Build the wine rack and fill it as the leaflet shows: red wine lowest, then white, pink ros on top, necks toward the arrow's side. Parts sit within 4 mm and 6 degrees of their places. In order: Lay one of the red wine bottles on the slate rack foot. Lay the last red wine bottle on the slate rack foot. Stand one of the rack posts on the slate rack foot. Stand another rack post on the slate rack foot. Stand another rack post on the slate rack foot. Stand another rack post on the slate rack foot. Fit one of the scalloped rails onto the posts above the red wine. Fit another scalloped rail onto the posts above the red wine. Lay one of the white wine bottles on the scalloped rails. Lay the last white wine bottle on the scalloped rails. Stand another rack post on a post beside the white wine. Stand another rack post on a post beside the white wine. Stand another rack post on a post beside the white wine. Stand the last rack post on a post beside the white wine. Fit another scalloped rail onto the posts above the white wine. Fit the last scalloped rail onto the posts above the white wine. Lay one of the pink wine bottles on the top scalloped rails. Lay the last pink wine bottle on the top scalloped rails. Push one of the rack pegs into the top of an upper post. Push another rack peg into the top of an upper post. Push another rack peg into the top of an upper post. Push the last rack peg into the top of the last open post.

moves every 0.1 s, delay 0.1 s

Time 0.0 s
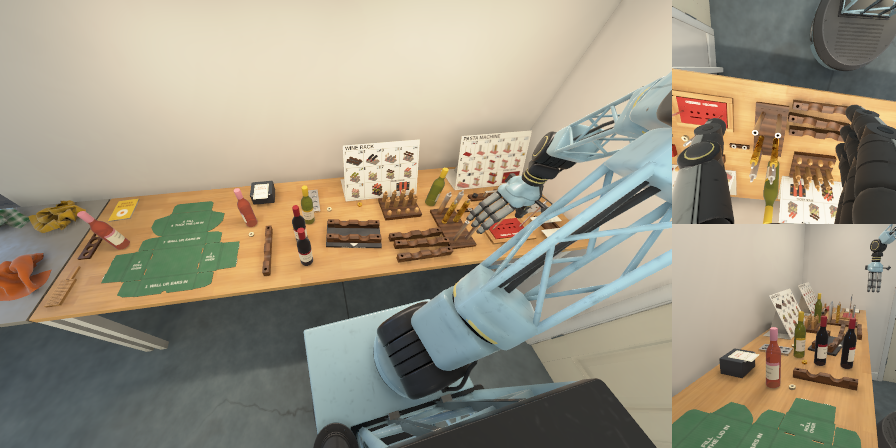C551 R643656380500600500403500477152t500408676i530590678m500590678r470590678e594520299

hold
R495497502500499500500t500503500i500497500m500497500r500497500
R488492504499498500500t500507500i500493500m500493500r500493500
R475491508498497500500t500510500i500490500m500490500r500490500
R461495513497497500500t500511499i500490499m500490499r500490499
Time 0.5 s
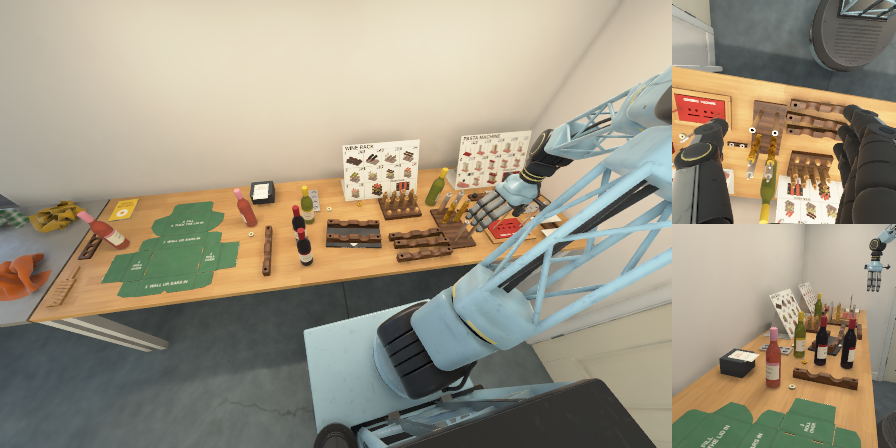C551 R640654381500600500403500475149t500412677i530585679m500585679r470585679e592519299

R450499517496499500500t500509499i500490499m500490499r500490499
R446500518495502499500t500508500i500490500m500490500r500490500
R445500518494506498500t500507500i500489500m500489500r500489500
R444500518494510498500t500506500i500489500m500489500r500489500
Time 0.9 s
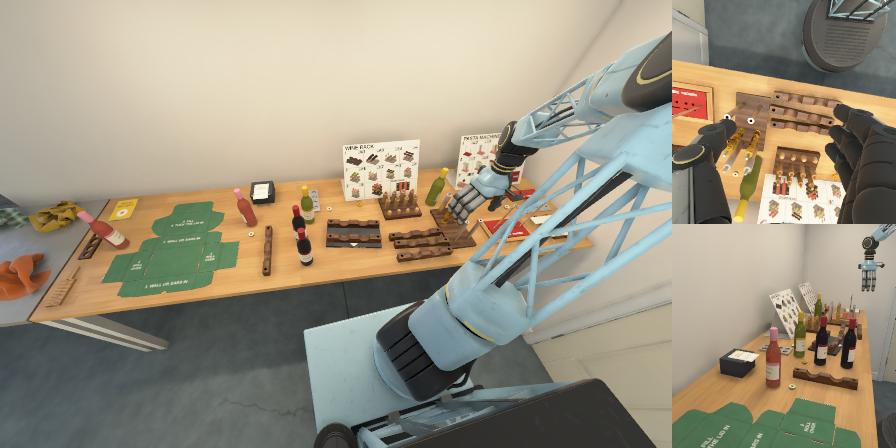C551 R620654387501600494403499476125t500423676i530572678m500572678r470572678e585517304

R444500519494512498500t500507500i500488500m500488500r500488500
R445500519494513497500t500507499i500490500m500490500r500490500
R445500519495513496500t500508499i500495500m500495500r500495500
R445500519495512496500t500509500i500496500m500496500r500496500
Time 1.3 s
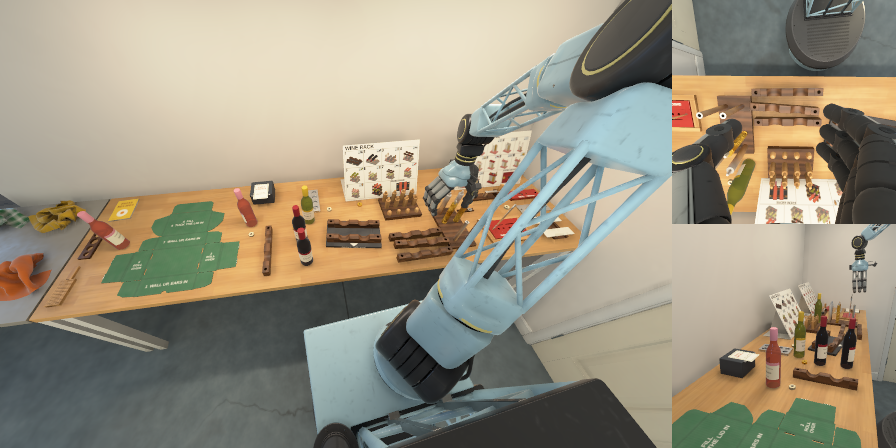C551 R597654395504599485400503493104t500431676i530559678m500559678r470559678e577516313

R445500518496512495500i500499500m500499500r500499500
R445500518496512494500t500506501i500494500m500494500r500494500e483506523
R444500517497513493500t500499500i500499500m500499500r500499500e482506523
R444500516497513493500t500502500
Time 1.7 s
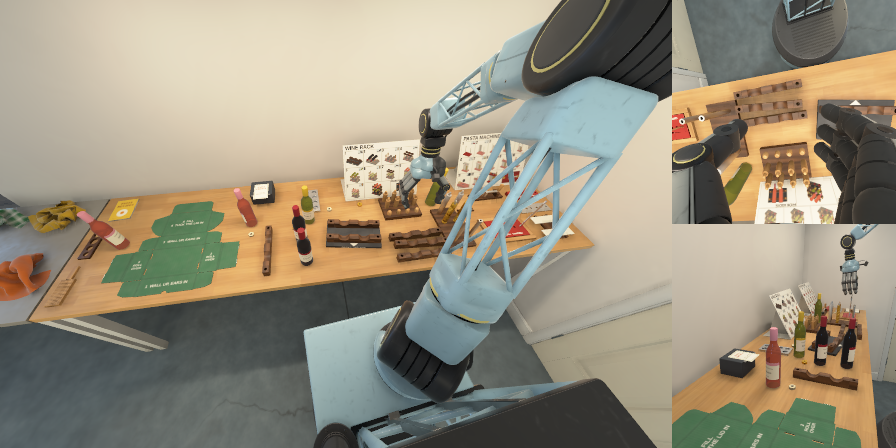C551 R574653402508597478401511510094t500438676i530555678m500555678r470555678e569518322

R443501513498512492500t500504500i500499500m500499500r500499500
R442500511499512491500t500504499i500501500m500501500r500501500
R442500507499512491500
R442500505500512491500
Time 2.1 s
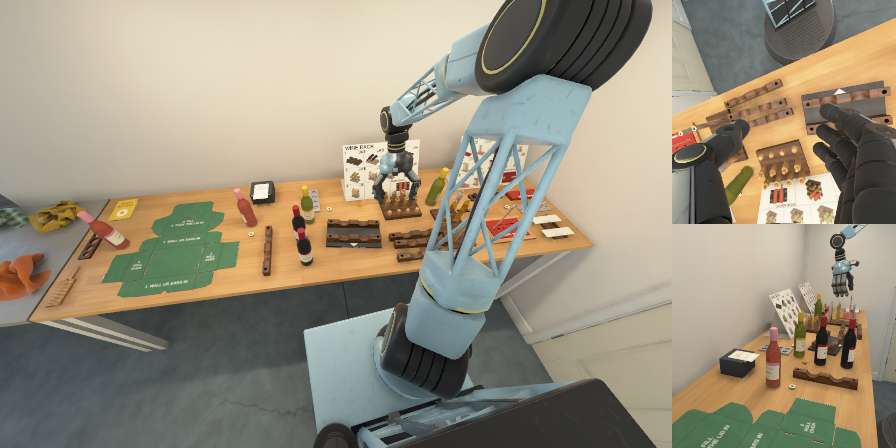C551 R551654407516595473407523527091t500441676i530555678m500555678r470555678e559521332

R442501502501512490500
R441500498501512489500
R441500495502511489500
R442500493503511489500
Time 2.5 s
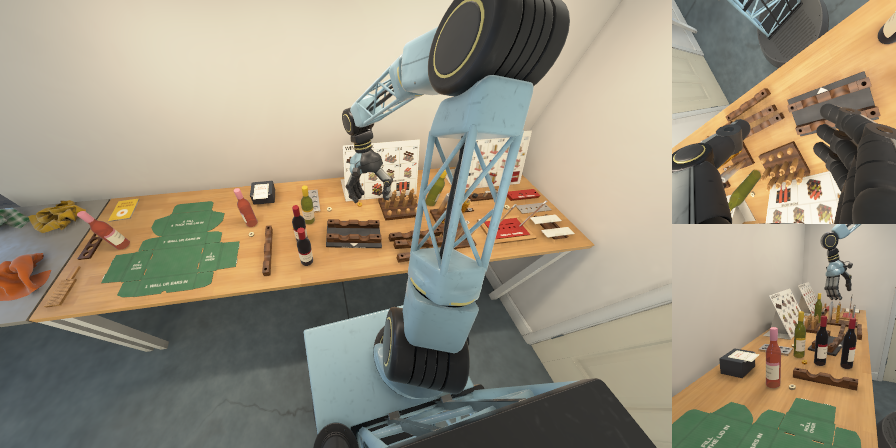C551 R527654407525592471417536543091t500442675i530556678m500556678r470556678e546523339

R443500489503511488500e467507511
R443501487504511488500e466508510
R444501486505511488500e463508507
R444500483506510487500e460508504
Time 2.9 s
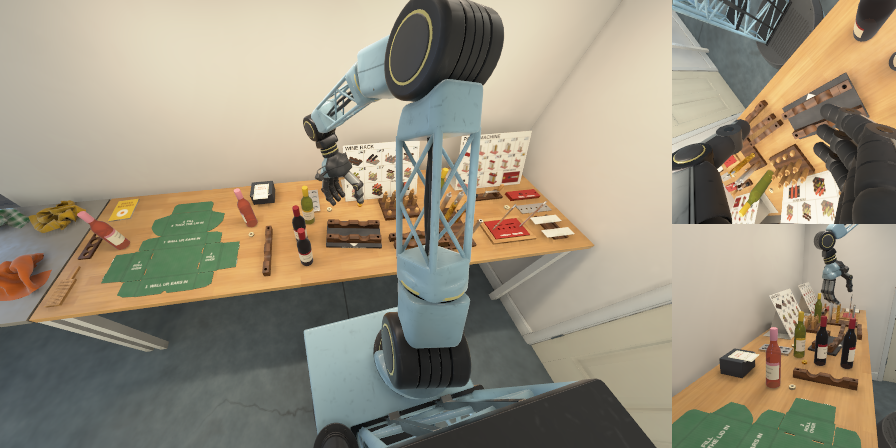C551 R504654403536588470432547557091t500442675i530556678m500556678r470556678e532526343

R444500482508510487500e460508502
R444501482509510488500
R444501482511510488500
R444500482512510488500
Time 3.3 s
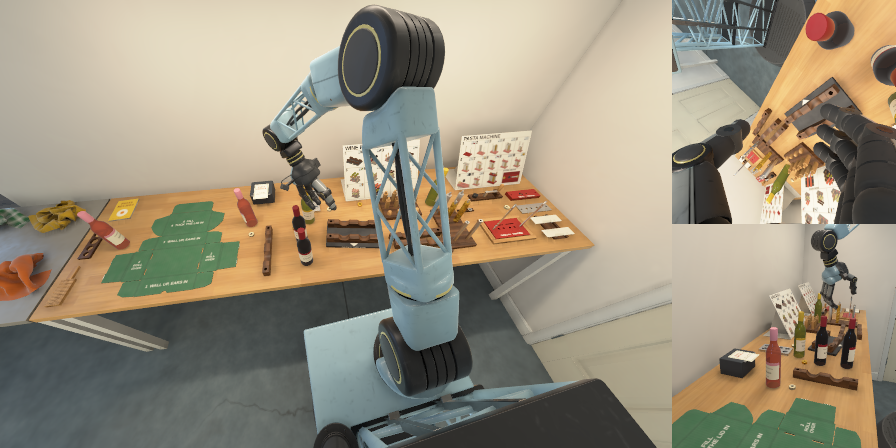C551 R481654396548584474451550571091t500442675i530556678m500556678r470556678e515529344

R445501482513509489500
R447502483513509489500
R449506483514509490500
R450509484514508490500
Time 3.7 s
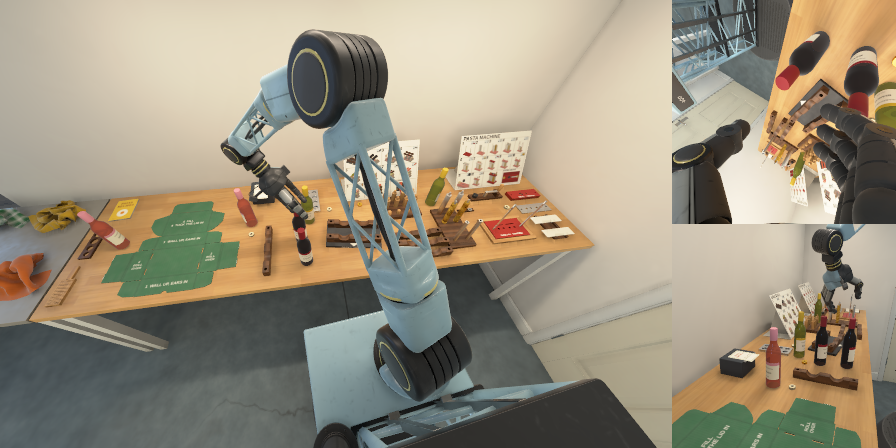C551 R459654389559579482469542585091t500442675i530556678m500556678r470556678e496534343

R453513484515508490500e456523496
R457517486515508490500
R462524488515508490500
R468530490515507490500
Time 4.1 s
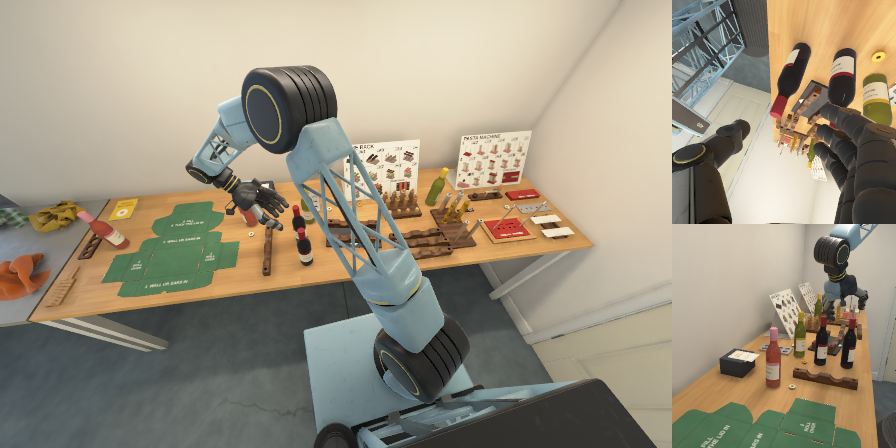C551 R440660383568573490485526595091t500442675i530556678m500556678r470556678e478543341

R477538493514507489500
R486543496513507488500
R492550499512506488500
R495555499511504488500e464553504
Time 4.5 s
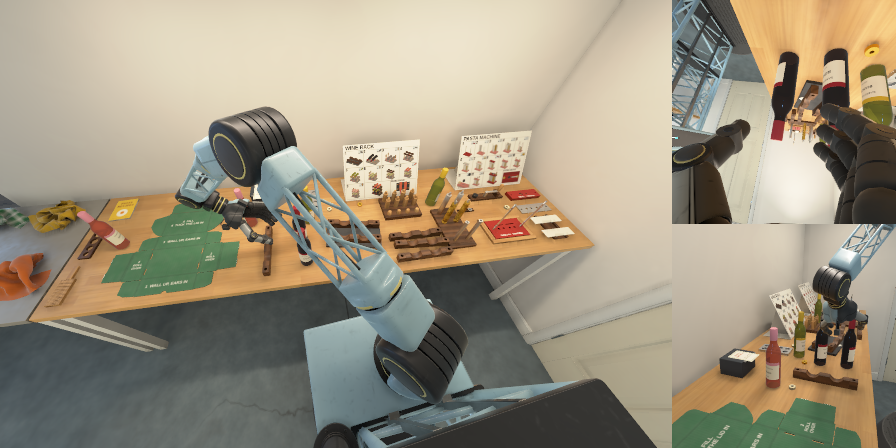C551 R432676380578562496499509600091t500442675i530556678m500556678r470556678e460559340

R502552499507503490500
R511544500503502492500
R516529500501501495500
R516518499
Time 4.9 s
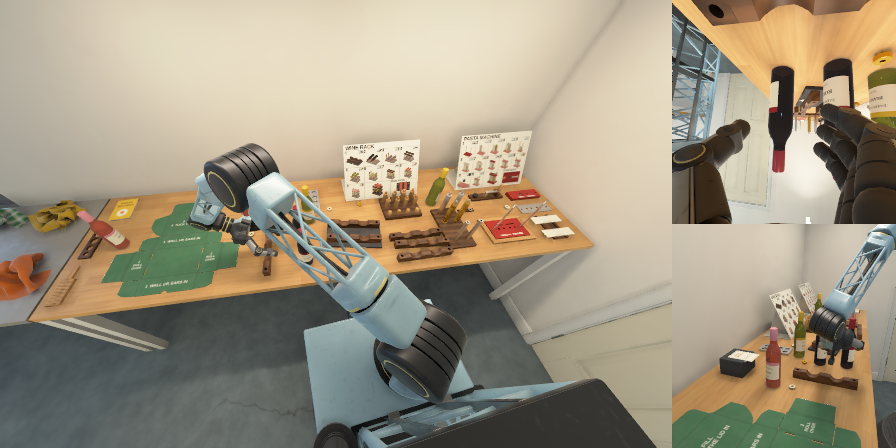C551 R434695380586550497504500600091t500442675i530556678m500556678r470556678e448579342

R512508500
hold
hold
hold
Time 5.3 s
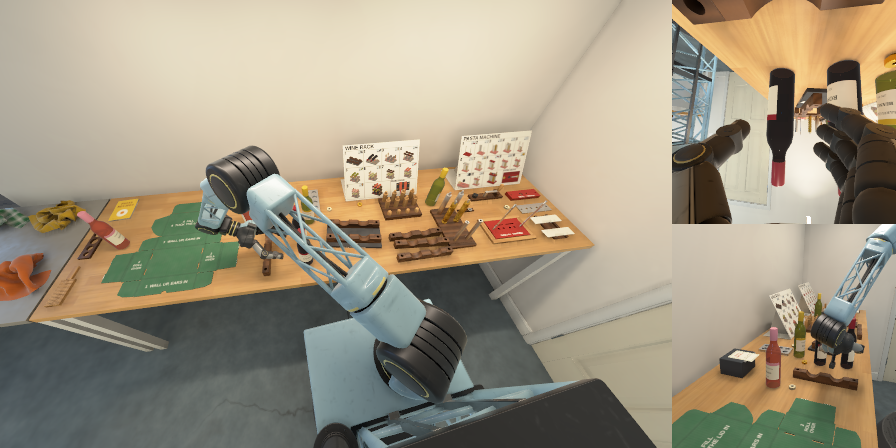C551 R437699380587550497504499600091t500442675i530556678m500556678r470556678e447581343

R502500499t500501500i500499500m500499500r500499500
R509504498t500504500i500496500m500496500r500496500
R517509497499499500500t500505500i500495500m500495500r500495500
R524514496t500506500i500495500m500495500r500495500
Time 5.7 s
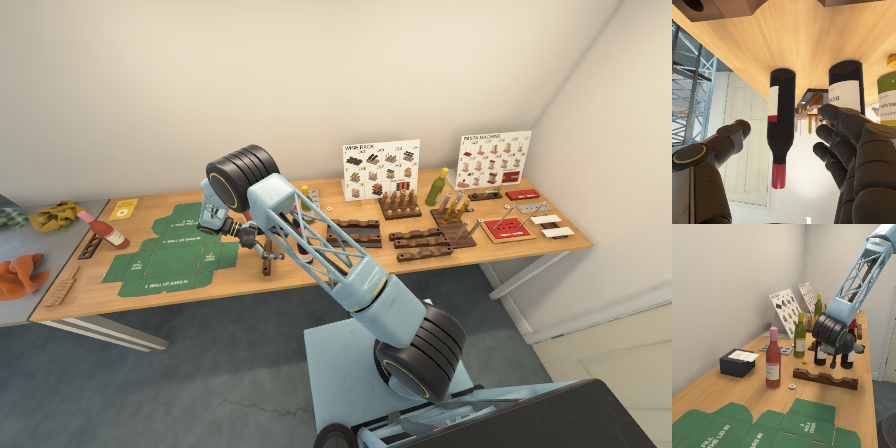C551 R440700380587550497504500600088t500443675i530554678m500554678r470554678e448580343

R528516496t500505500i500495500m500495500r500495500
R531517497t500505500i500495500m500495500r500495500
R531517498t500503500i500498500m500498500r500498500e509498509
R528516499t500511500i500495500m500495500r500495500
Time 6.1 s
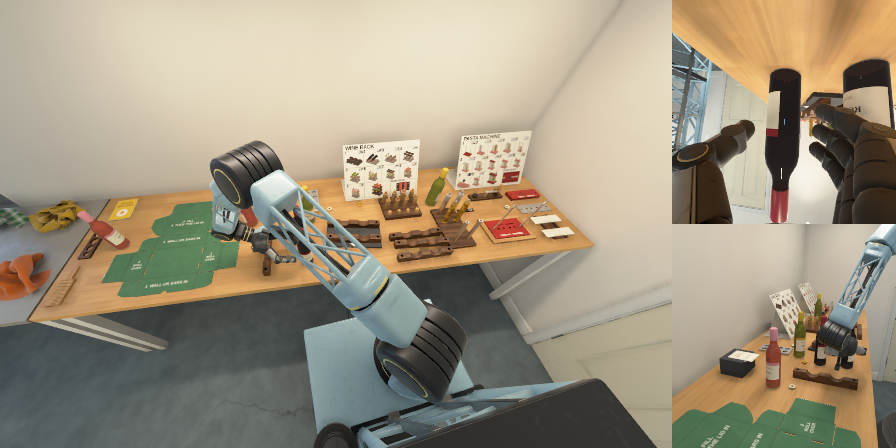C551 R451706378587550497503500600077t500449675i530549678m500548678r470548678e450579345

R523514499t500502500i500498500m500498500r500498500
R517510499t500506500i500496500m500496500r500496500
R513506499t500498500i500501500m500501500r500501500
R507503500i500501500m500501500r500501500
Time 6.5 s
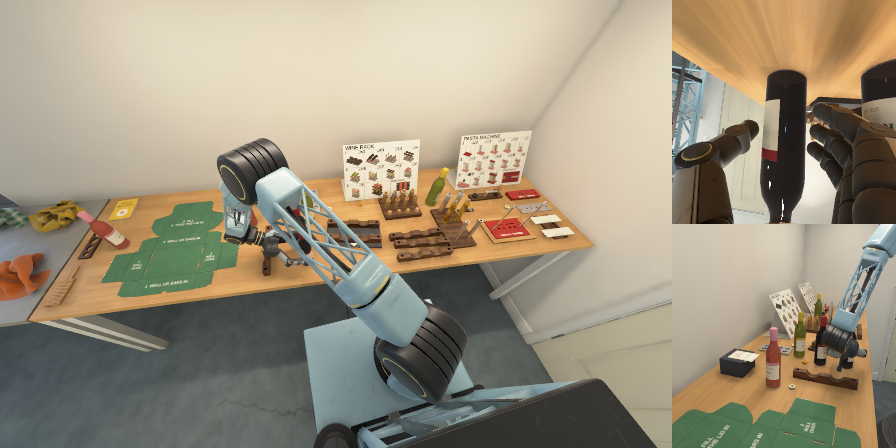C551 R460712378587550497503500600068t500454676i530546678m500546678r470546678e452579348

Ri500501500m500501500r500501500
hold
hold
Rt500502500i500498500m500498500r500498500
Rt500505500i500495500m500495500r500495500
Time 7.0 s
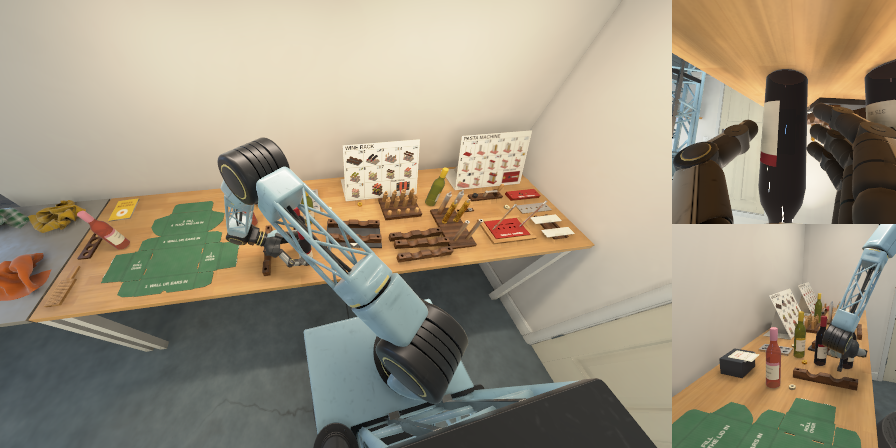C551 R461712378587550497503500600071t500452676i530546678m500546678r470546678e452579348

Rt500509500i500491500m500491500r500491500
Rt500511500i500489500m500489500r500489500
Rt500512500i500488500m500488500r500488500
Rt500504500i500498500m500498500r500498500
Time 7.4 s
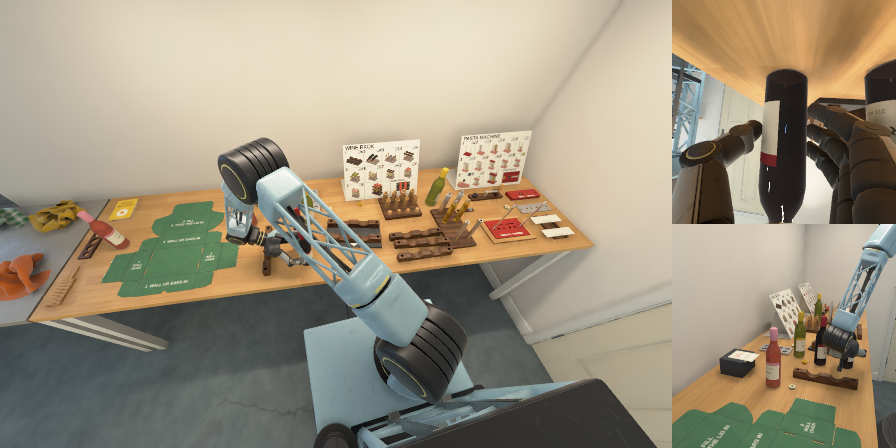C551 R461712378587550497503500600054t500460676i530538678m500538678r470537678e452579348

Rt500509498i500496499m500496499r500498499
Rt500520494i500490497m500490497r500494498
Rt500528490i500484496m500484496r500488497
hold
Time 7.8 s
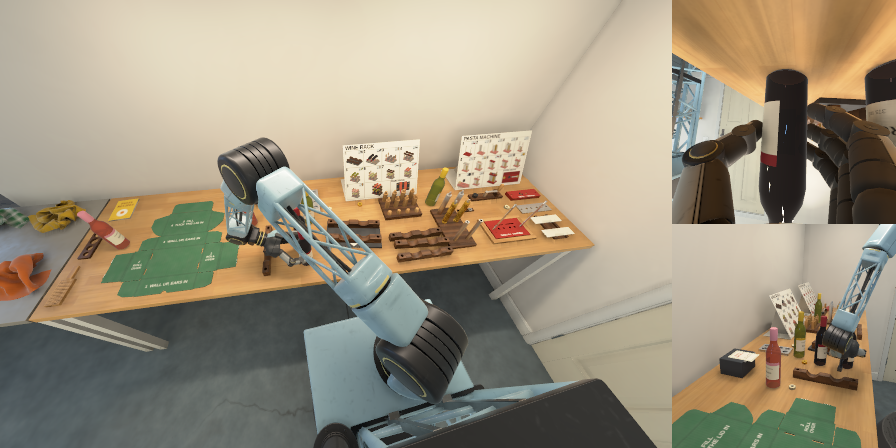C551 R461712378587550497503500600051t500463675i530537678m500537678r470533677e452579348

Rt500529490i500482496m500481496r500488497
hold
hold
R500489500500500501500
R500478500501501503500
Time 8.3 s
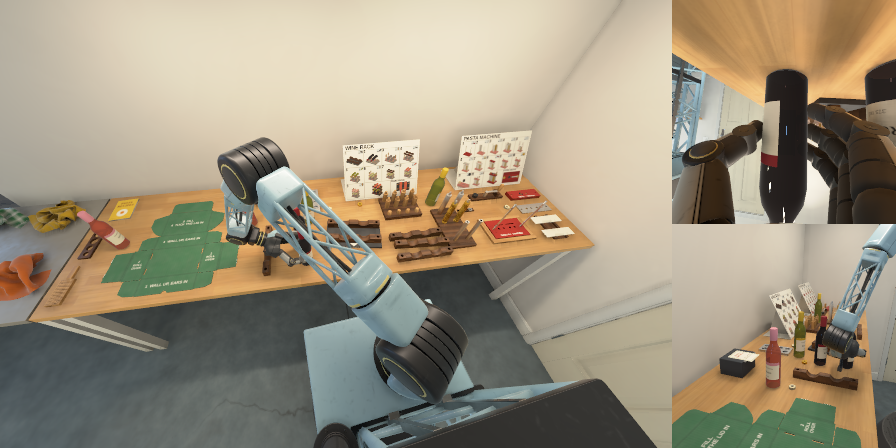C551 R461712378587550497503500600050t500464675i530537678m500537678r470532677e452579348

R501468501503503507500
R501466500505505512500
R501470501506507515500
R501475500507508516500
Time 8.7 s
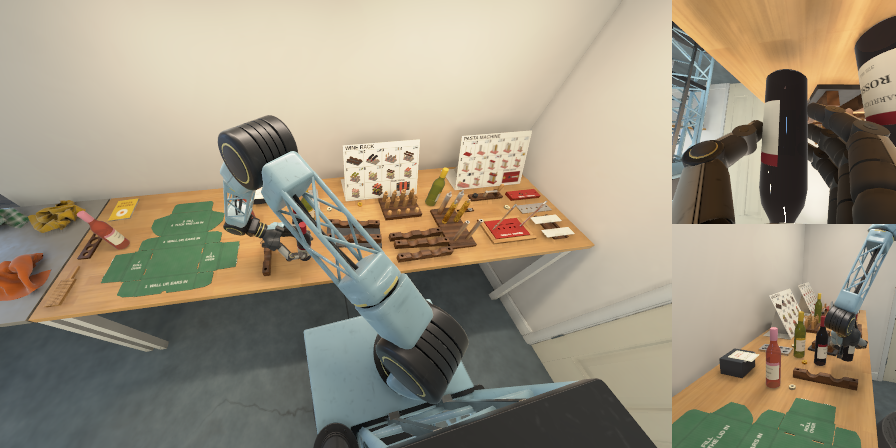C551 R461701378580560496508496600050t500464675i530537678m500537678r470531677e459566345

R503479502507509516500e535459495
R505480502507510516500
R510482504507511516500
R512484506506512515500
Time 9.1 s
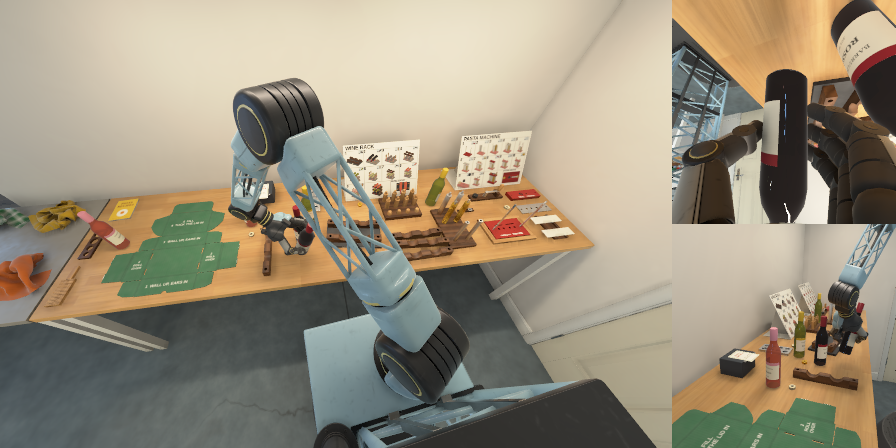C551 R462694379563577494522489597050t500464675i530537678m500537678r470531677e472549342

R514487507506512514500
R515489508506512513500
R516491508507513513500
R516492508507514513500
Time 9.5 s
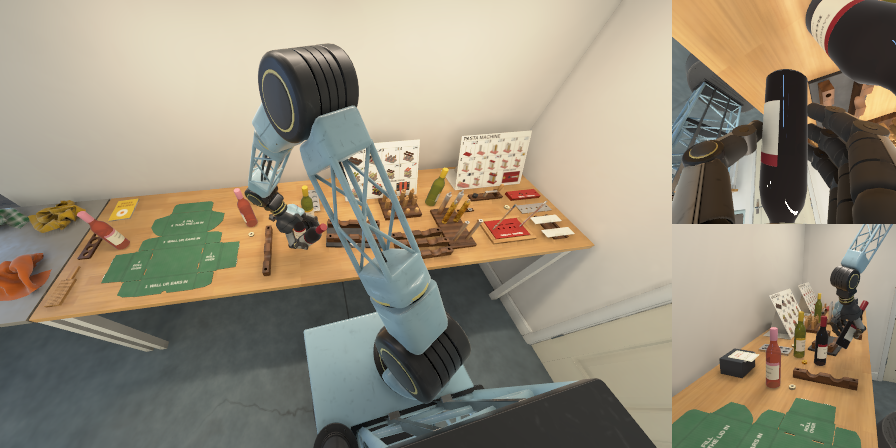C551 R468690382545589493541486590050t500464675i530537678m500537678r470531677e486537339

R516493508507514513500
R516494508507514512500
R517494508508514511500
R517495508508514511500
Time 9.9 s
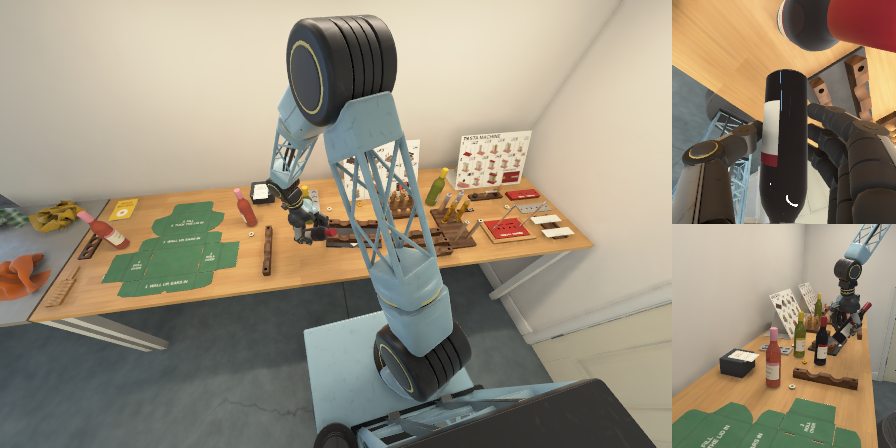C551 R474688385528596495561487578050t500464675i530537678m500537678r470531677e498529336

R517496508508514511500
R517497508508514510500
R517497508508514510500
R517497508508514509500
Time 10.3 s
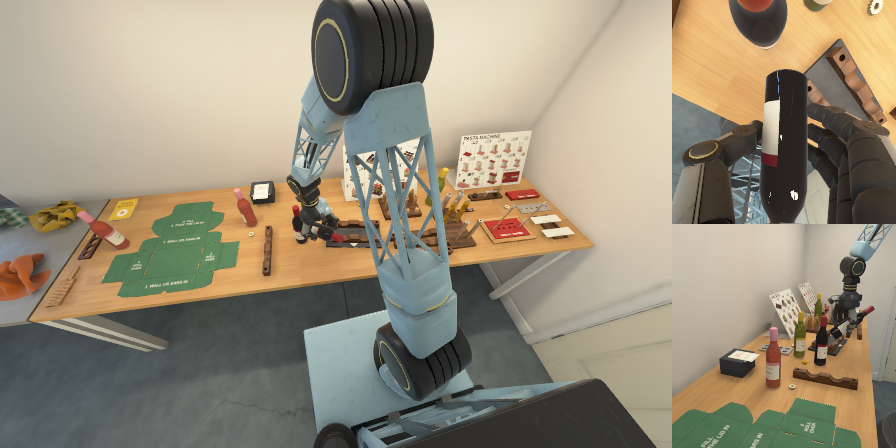C551 R480688389512599503577489563050t500464675i530537678m500537678r470531677e506524332

R519497508509515509500
R518497508509515509500
R518497508509515508500
R519498508509515507500
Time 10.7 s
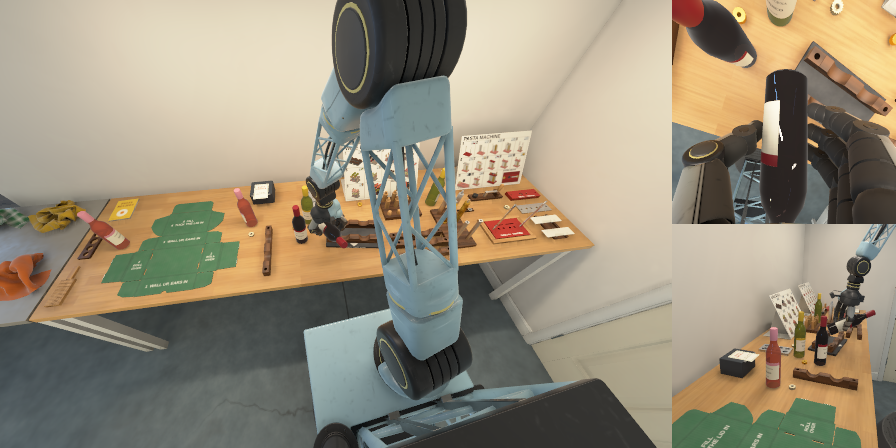C551 R488687393501599514590493544050t500464675i530537678m500537678r470531677e512520329

R518498508510515507500
R518498508511515507500
R519499508511515506500
R519500509511515505500
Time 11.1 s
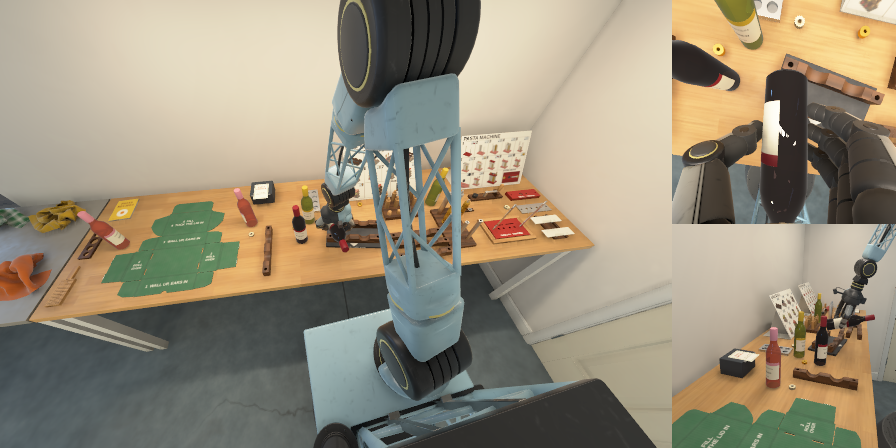C551 R495687397495596529597498523050t500464675i530537678m500537678r470531677e513518326

R519502509511515504500
R519505509512514503500
R516513507510512501500
R511521506507509499500e458523514
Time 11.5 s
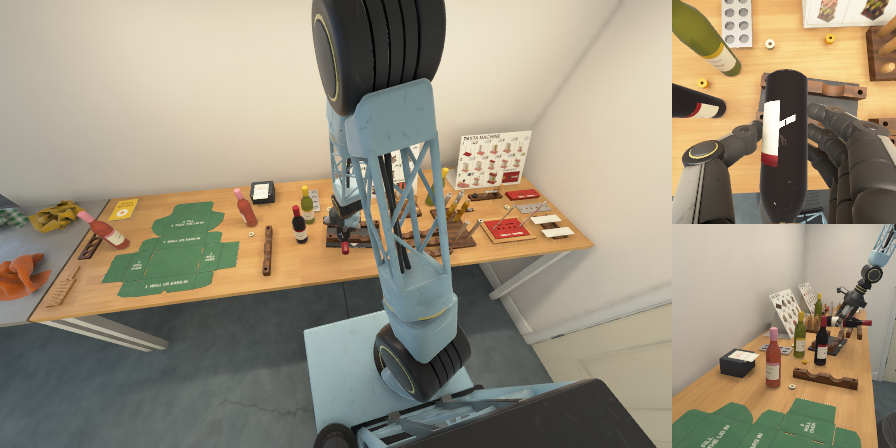C551 R503689401497589545600502503050t500464675i530537678m500537678r470531677e506520326

R506522502503505498500e465523515
R501518500501502498500e478517512
R500509499e491509506
hold
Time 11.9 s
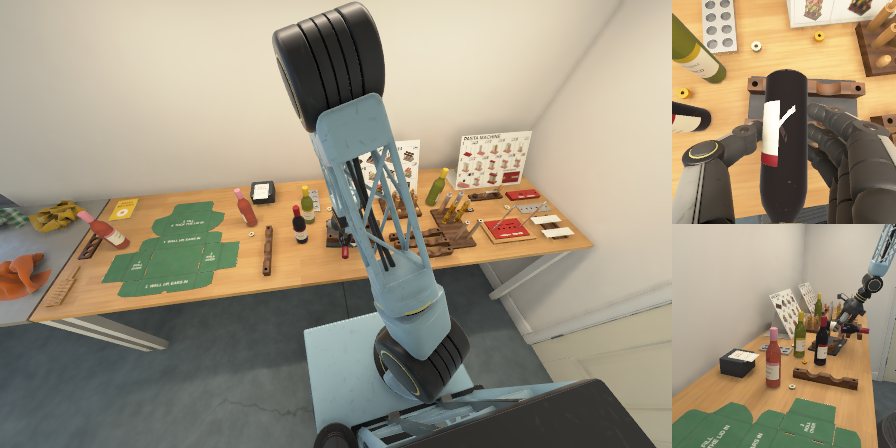C551 R505698402501587549600501496050t500464675i530537678m500537678r470532677e494528332

hold
hold
hold
hold
hold
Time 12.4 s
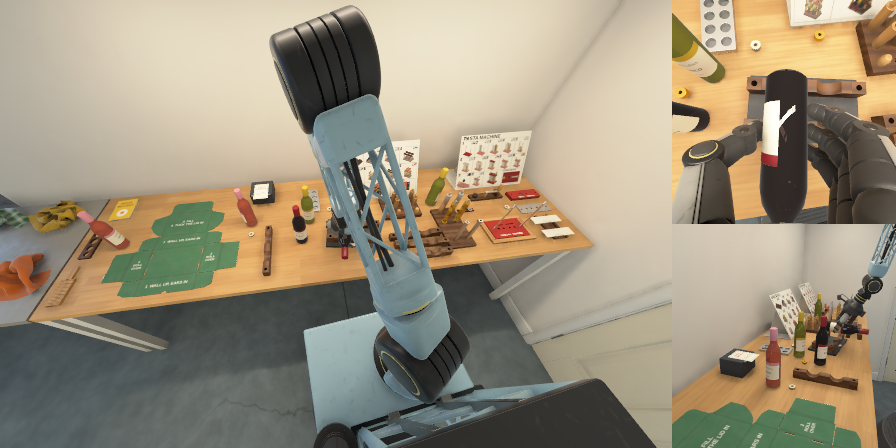C551 R505698402501587549600500496050t500464675i530537678m500537678r470532677e493529332

R500502508
R501507517
R501512526
R501515530
R501519528
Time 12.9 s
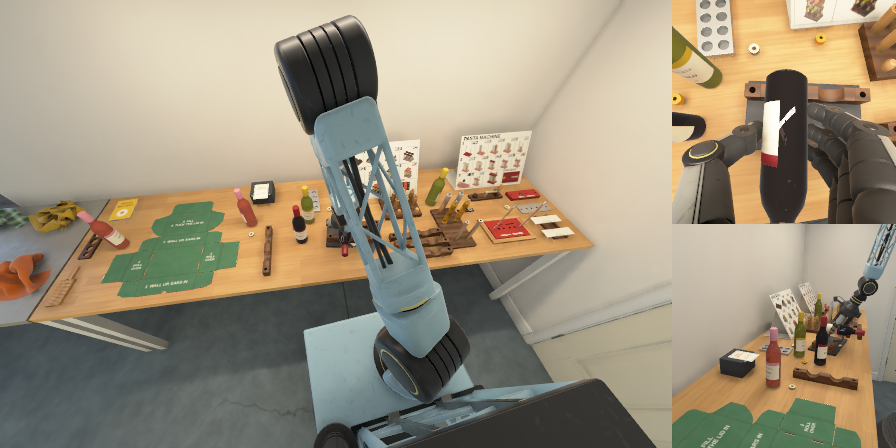C551 R505702408502587549600500496050t500464675i530537678m500537678r470531677e493532337

R501523523
R501522513
R500518504e491519514
R500512500e491514508
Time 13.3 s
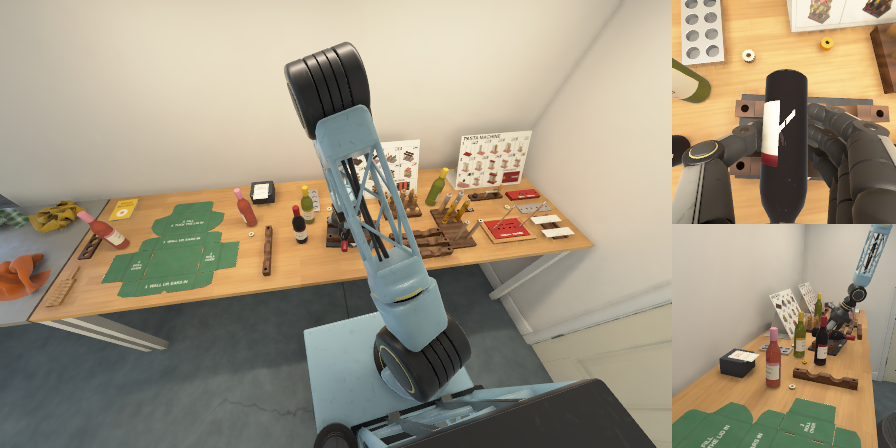C551 R505711418502587549600500496050t500464675i530537678m500537678r470532677e492541349

R500508498e495509505
Re500503502
hold
hold
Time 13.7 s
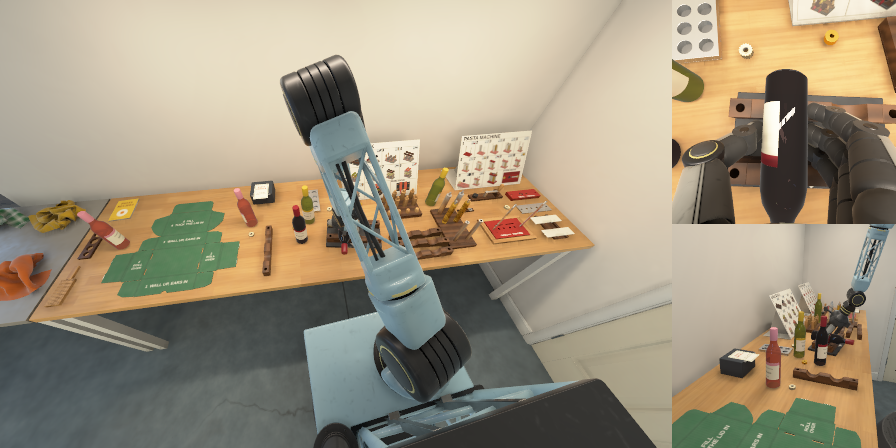C551 R505715418501587549600500496050t500464675i530537678m500537678r470532677e490545351

R500499499
R500500500500500500500t500521494i500486497m500485497r500491498
Rt500507498i500495499m500495499r500497499
R500499500t500499500i500501500m500501500r500501500
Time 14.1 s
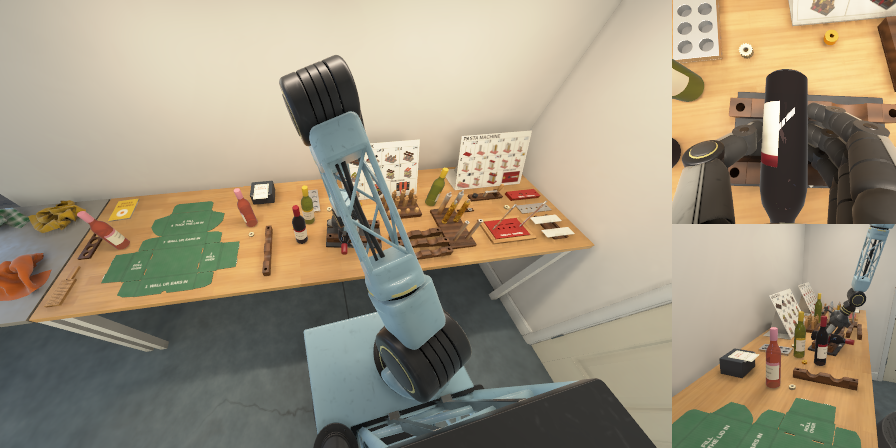C551 R505715418501587550600500496050t500464675i530537678m500537678r470532677e489546351

hold
Ri500501500m500501500r500501500
Rt500499500i500501500m500501500r500501500
Rt500498500i500503500m500503500r500503500
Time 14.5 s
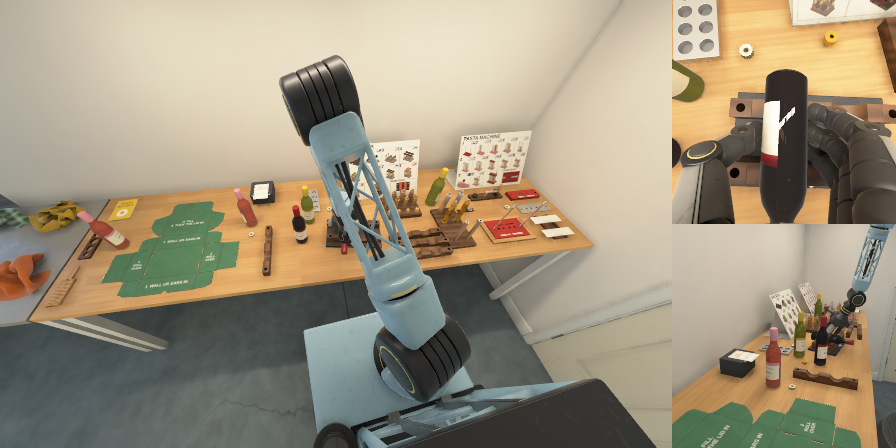C551 R505715418501587550600500496055t500461675i530539678m500539678r470534678e489546351

Rt500493500i500507500m500507500r500510500
R500498499t500488500i500510500m500509500r500514500
R500489499t500487500i500511500m500511500r500514500
R500477500t500487501i500511500m500511500r500513500
R496461500500499498500t500489501i500510500m500510500r500510500
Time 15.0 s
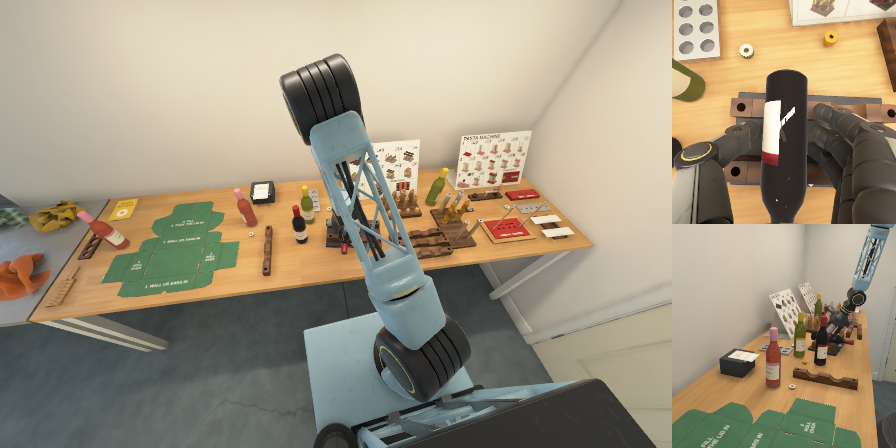C551 R505714418502587549600500496073t500452675i530548678m500548678r470546678e490544350

R492453499499497496500i500506500m500505500r500507500
R487456499498496494500t500496500
R486466499498495492500
R485472500498495490500
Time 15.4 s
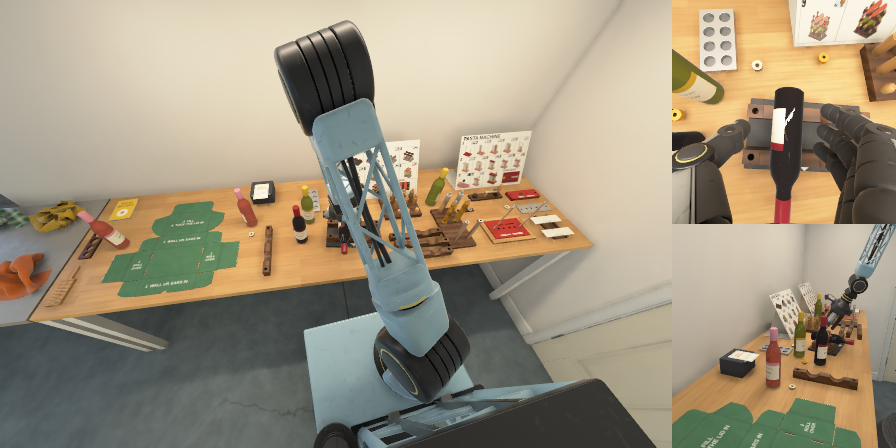C551 R503697418504587548600496500091t500442676i530556678m500556678r470556678e492532337

R484473499497494489500
R485472499496493488500
R486472500496493488500
R483470499496492486500e478497467
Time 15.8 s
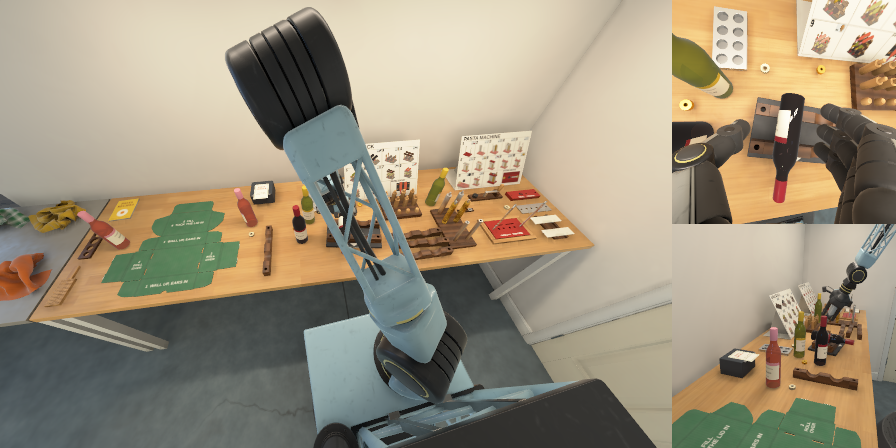C551 R497686417512588545598482509091t500441676i530557678m500556678r470556678e482529322

R480466499495491484500e483497468
R480463499493490483500e487496471
R480463499492490484500
R479463499492490484500
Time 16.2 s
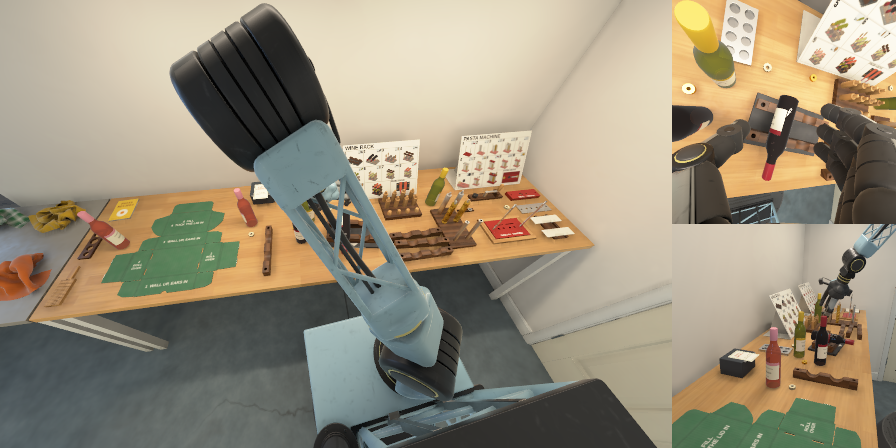C551 R489672417525588541590464524091t500441676i530557678m500556678r470556678e476527310

R479463499492490484500
R478464499491490485500
R477465499490491485500
R475466499489491485500
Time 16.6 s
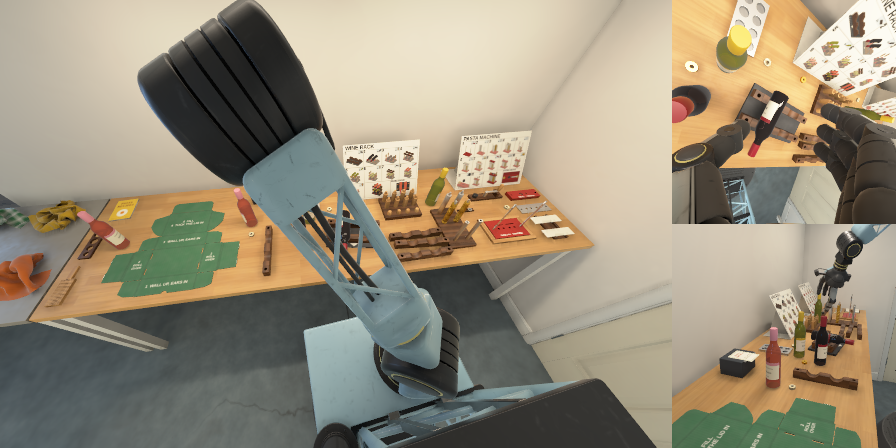C551 R481657416538586535576450541091t500441676i530557678m500556678r470556678e475525303

R472468498489491485500
R468475497488491486500
R465483497488491486500
R462499498487491487500
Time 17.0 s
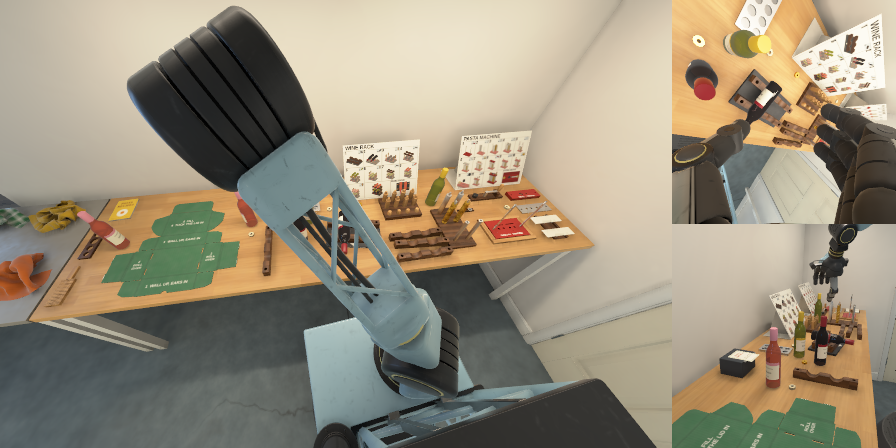C551 R470643414550582528559444558091t500441676i530557678m500556678r470556678e471527303

R462513498487491487500
R465525498486492487500
R468531497486492487500
R472534498485492488500
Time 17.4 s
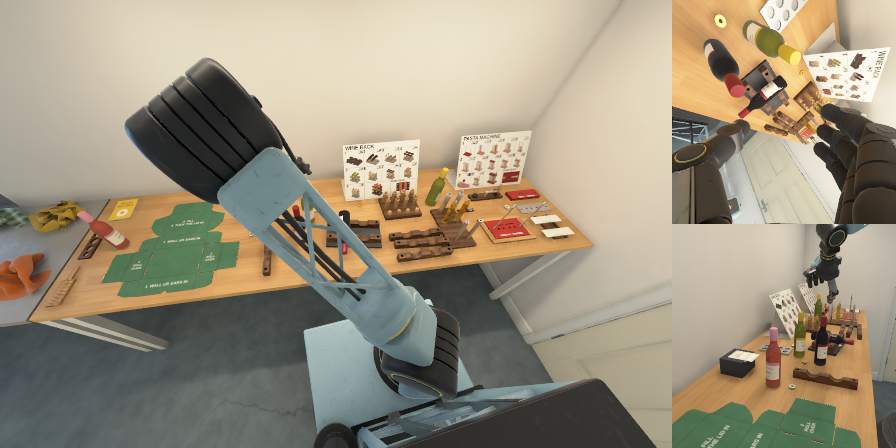C551 R455646413562576521540447575091t500441676i530557678m500556678r470556678e460538309

R475535498485493489500
R476536499485493490500
R476537498485493490500
R477536498484494490500
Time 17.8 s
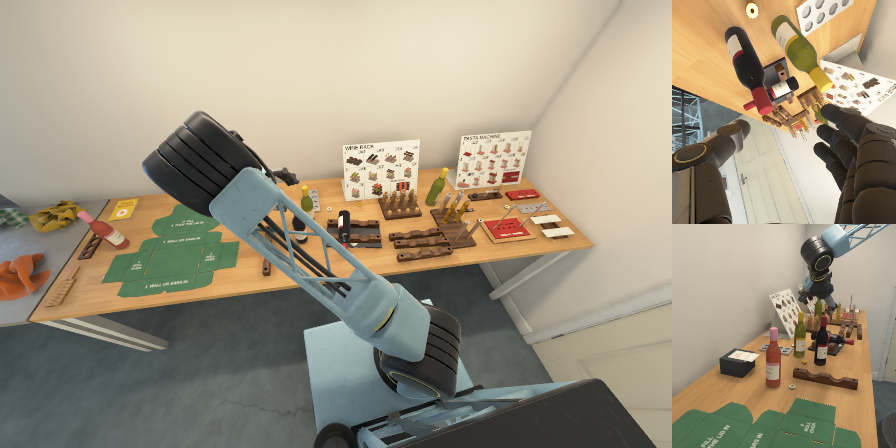C551 R444660412572568513523459588091t500441676i530557678m500556678r470556678e448555318

R477536498484494490500
R477537499483495491500
R477537498483495491500
R477539499484496492500
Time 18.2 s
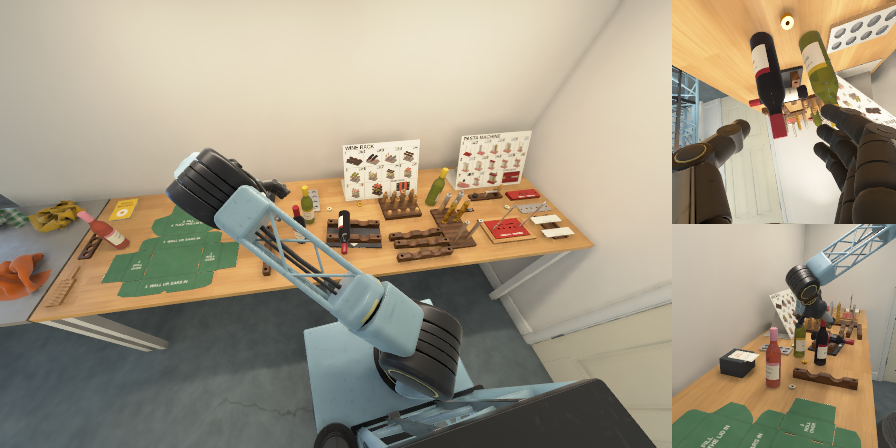C551 R435675411580560504511478597091t500441676i530557678m500556678r470556678e440576328

R475541498486496493500e490563523
R483540497489497495500e492555517
R495537498494498497500
R507527498498500499500
